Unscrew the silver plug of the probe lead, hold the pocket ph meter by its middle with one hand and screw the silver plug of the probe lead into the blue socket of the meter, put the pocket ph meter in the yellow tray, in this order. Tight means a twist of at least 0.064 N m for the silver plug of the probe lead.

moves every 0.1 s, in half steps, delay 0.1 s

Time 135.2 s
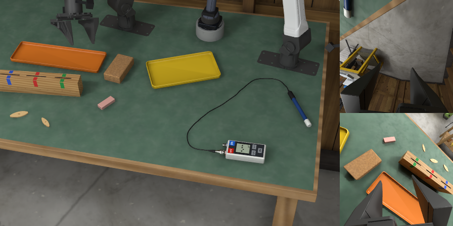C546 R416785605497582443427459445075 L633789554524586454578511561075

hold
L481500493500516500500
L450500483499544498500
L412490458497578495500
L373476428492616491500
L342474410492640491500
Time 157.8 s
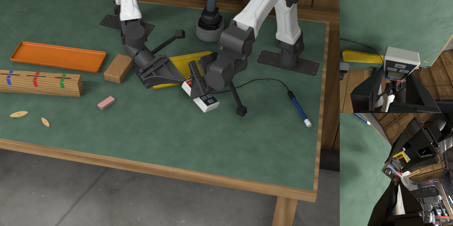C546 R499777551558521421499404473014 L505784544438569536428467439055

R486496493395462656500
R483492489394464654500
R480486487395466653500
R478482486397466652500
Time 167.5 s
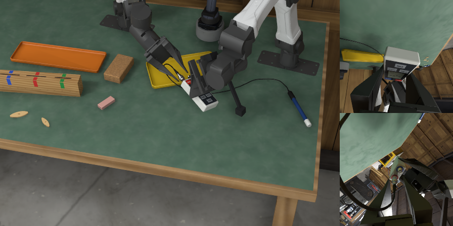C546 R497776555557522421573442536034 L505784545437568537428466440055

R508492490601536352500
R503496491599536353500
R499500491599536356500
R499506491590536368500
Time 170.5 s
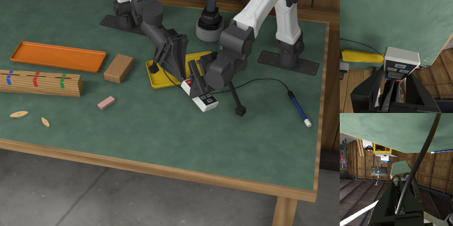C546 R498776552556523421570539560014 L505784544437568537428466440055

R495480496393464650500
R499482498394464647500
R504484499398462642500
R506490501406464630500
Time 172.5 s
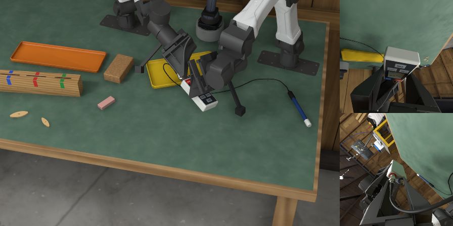C546 R498776555557523421532582547034 L504784545436568537428465440055

R513500508609540353500
R516498506609538353500
R517490503606536353500
R518480498602534351500
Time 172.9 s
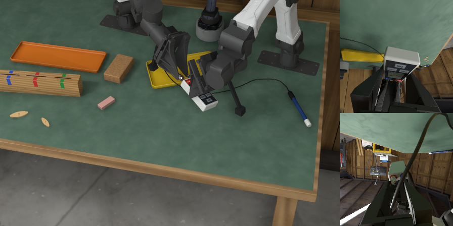C546 R497776555557523421576522561034 L505784545436568537428466440055

R516476492600534350500
R514488496601536352500
R514494496602538351500
R512490492600538350500
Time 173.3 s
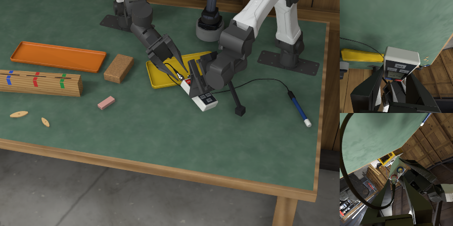C546 R497776555557523421577450540034 L505784545436568537428466440055

R508492490600538350500
R502498492599538353500
R499502491599536356500
R499506491590536368500
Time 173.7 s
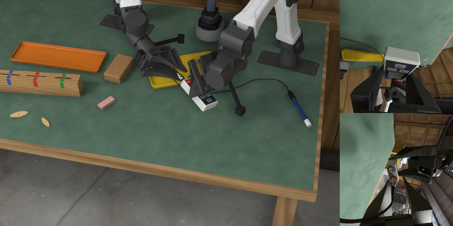C546 R498775554556522420534406498034 L505784545436568537428466440055

R500508493576532387492
R502514499557524419500
R502518503536516452474
R502516503
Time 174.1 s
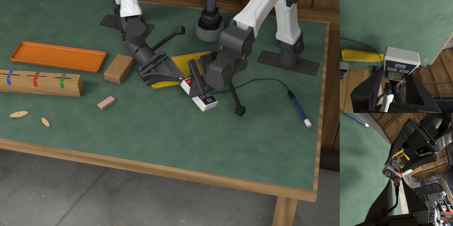C546 R499777553556523421482410461026 L505784545436568537428466440055

R502518503
hold
hold
hold
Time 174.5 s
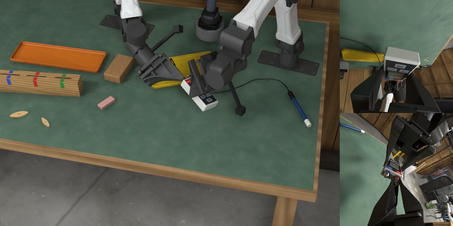C546 R499776553556523420472415456014 L505784545437568537428466440055

hold
R501508502479490530500
R501500502455478563500
R497502502429468602500
R494506499413460632500
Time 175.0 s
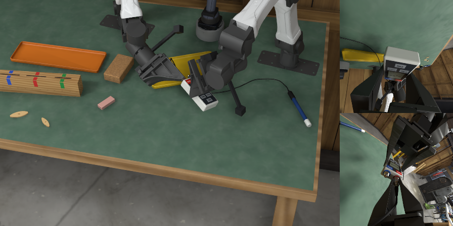C546 R498776553556522420476412459014 L505784545437568537428466440055

R492504498402458649500
R489502495399458656500
R486498493397460657500
R482494491399462656500
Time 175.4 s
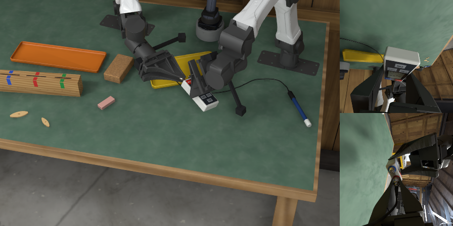C546 R499777553557522421531405496014 L505784545437568537428466440055

R479488490398462654500
R479484490398464654500
R475492495401462652500
R473500499402462653500
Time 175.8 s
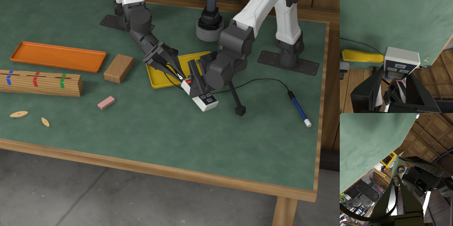C546 R498777553557522421576449540014 L505784545437568537428466440055

R474490498400464653500
R477476494396466651500
R481470496393466650500
R483466497392466648500
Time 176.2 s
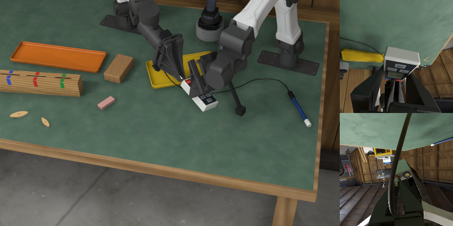C546 R498776553557523421577521561014 L505784545436568537428466440055

R488476496392464648500
R493486497395464649500
R499488498396464648500
R503488501399464644500
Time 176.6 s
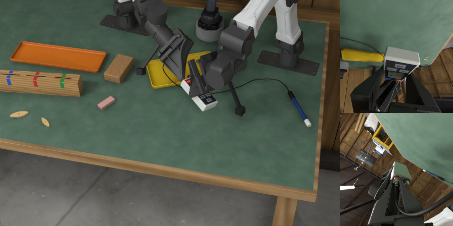C546 R497775553556523421534581548014 L504784545436567537428466439055

R503494501407464631500
R503500501419468613500
R501510502444476582500
R498518501467484551512
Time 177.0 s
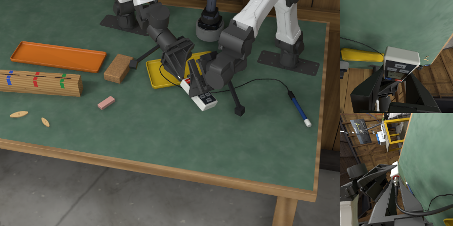C546 R497775553556524420476596512014 L504784545436567538428465440055

R499520503485490529500
hold
hold
R497514502502500499500
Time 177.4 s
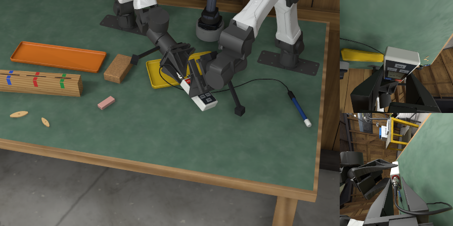C546 R497776553556524420457590498026 L504784545436567538428465440055

R497506502522508471500
R498498504545520437508
R502500511571530400500
R505498518591536373500
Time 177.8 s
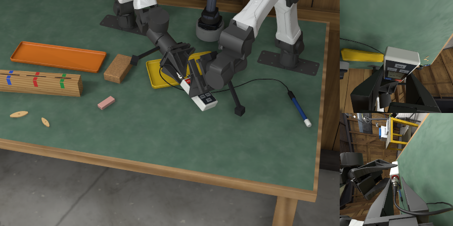C546 R497776553556524421462593502033 L504784545436567538428465440055

R504488521601542356500
R503486522606544348500
R507486522608542347500
R512486518608540347500
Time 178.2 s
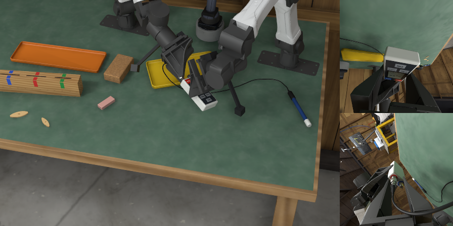C546 R497776555556524421516591539034 L504784545436567537428465440055

R512496511608540352500
R516504506609540353500
R518500505609540353500
R520492501606538353500
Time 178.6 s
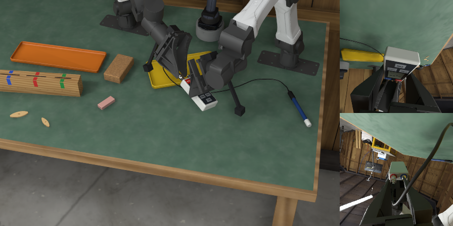C546 R497776556557523421569540561034 L504784545436567537428465440055

R519484497604536352500
R517482493601534352500
R514490496602536351500
R511496495602538351500
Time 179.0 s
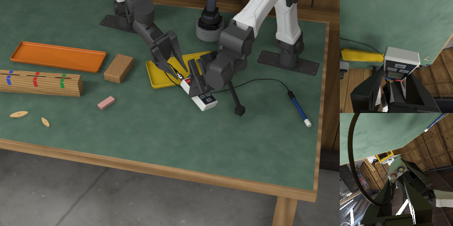C546 R497775556557523421581467548034 L504784545436567537428465440055

R509494492601538352500
R505492489601540352500
R502496492599538353500
R499500491599538356500
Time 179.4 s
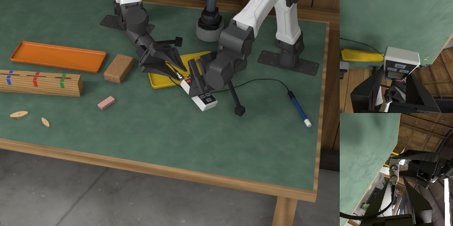C546 R498775554556522420548413509034 L504784545436567537428465440055

R502506492590536368500
R502510492578534386492
R502516496557526419500
R501520502536516452468
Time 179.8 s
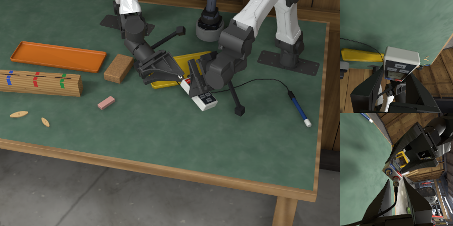C546 R498776553556523421492406467032 L504784545436567537428465440055

R502516503
R503518505
hold
hold
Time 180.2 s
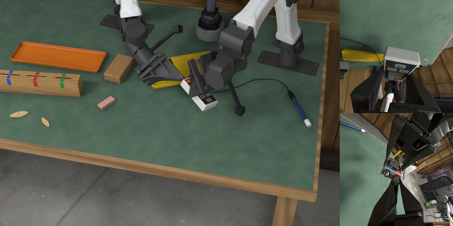C546 R498776553556524420472415455014 L505784545436568538428466440055

hold
hold
R502506503479490530500
R502498503455478563500
R499500503429466602500
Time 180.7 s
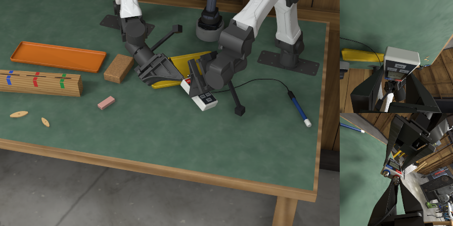C546 R498776553556523420472415455014 L505784545437568538428466440055

R494502499411458633500
R494502499402456649500
R491500497399458656500
R487496494399460656500
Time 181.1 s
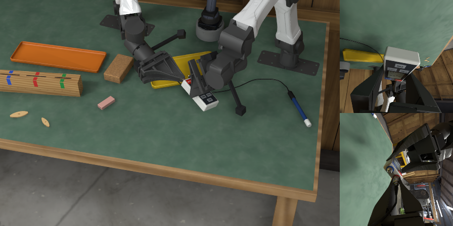C546 R498777553556523420516403484014 L505784545437568537428466440055

R483492492399462656500
R482486491398462654500
R479484490400462653500
R475492495402462653500
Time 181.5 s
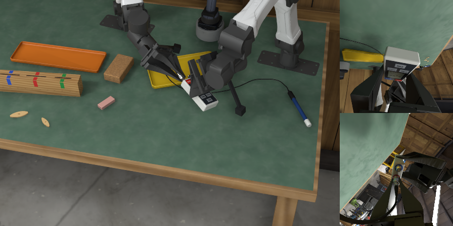C546 R498776553556523420569434530014 L505784545437568537428466440055

R474498500402462653500
R474486498400464653500
R478474495396466651500
R481468496392466648500
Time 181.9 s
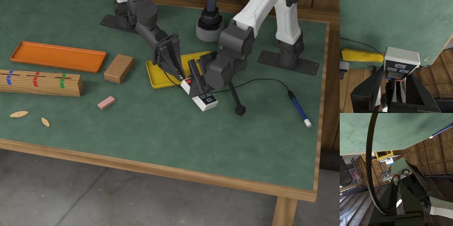C546 R498776553556523421581503558014 L505784545437568537428466440055

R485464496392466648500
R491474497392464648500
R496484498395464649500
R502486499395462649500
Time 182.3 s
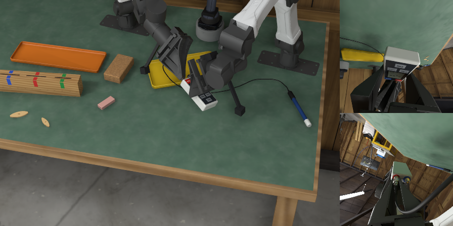C546 R497775553556523421548569554014 L504784545436567538428466440055

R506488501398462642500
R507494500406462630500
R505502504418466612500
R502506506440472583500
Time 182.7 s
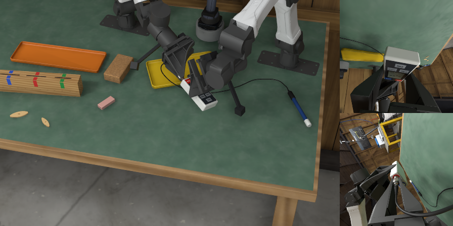C546 R497775554556524421488597521014 L504784545436567538428466440055

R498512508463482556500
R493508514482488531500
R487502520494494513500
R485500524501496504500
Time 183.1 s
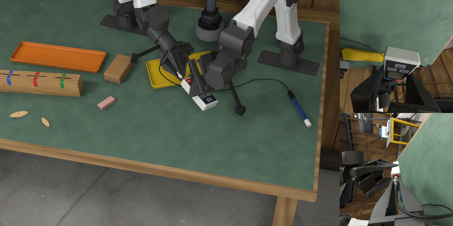C546 R497775554555524420457590497014 L505784545437567538428466439055

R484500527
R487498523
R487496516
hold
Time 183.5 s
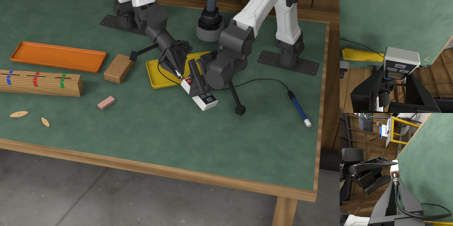C546 R496775557556524421456590496014 L505784545437567538428466439055

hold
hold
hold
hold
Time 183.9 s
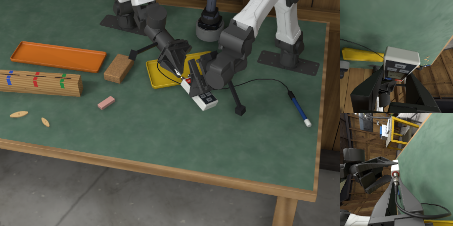C546 R496775557556524421456590496014 L505784545437567538428466439055

R499498513504504492500
R506496520506508487500
R515494526508510480500
R522492529507510478500
R531490518506508479500
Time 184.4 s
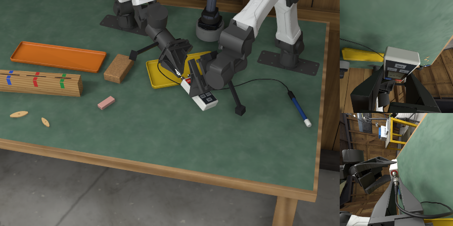C546 R497776559556525421459591499014 L505784545437567538428466439055

R531488503
R524486493499506488500
R518486488496504491500
hold
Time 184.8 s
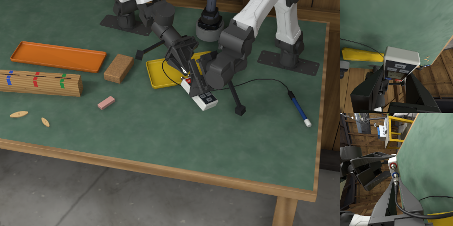C546 R501776561556525421463593503014 L505784545437567538428466439055

hold
hold
R509480489
hold
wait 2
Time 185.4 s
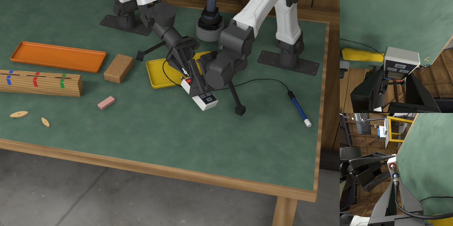C546 R502777560556524421464593504014 L505784545437567538428466439055

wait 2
R513484491497498492500
R517484493499496488500
L489476509
L487476513498504508500
L483476518498506508500
L480478520498508508500
